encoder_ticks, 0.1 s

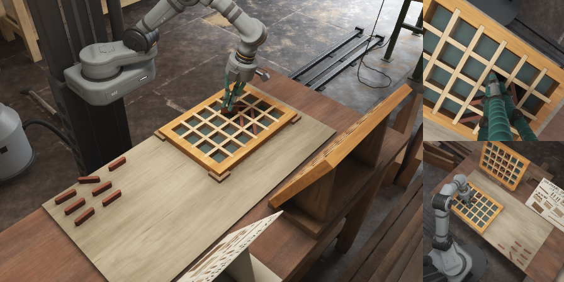R joints -64 41 37 90 -27 78 109, 456 256 79, -16 -17 -97, -96 27 11, 15. Torso joints 652. Base. Camera 1186 -592 963, -50 52 -69, 72 70 1
1318,2510,2470,3067,1735,2931,3292,15,652,0,0,2048

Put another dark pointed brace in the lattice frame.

1316,2515,2473,3073,1738,2920,3295,9,652,0,0,2048
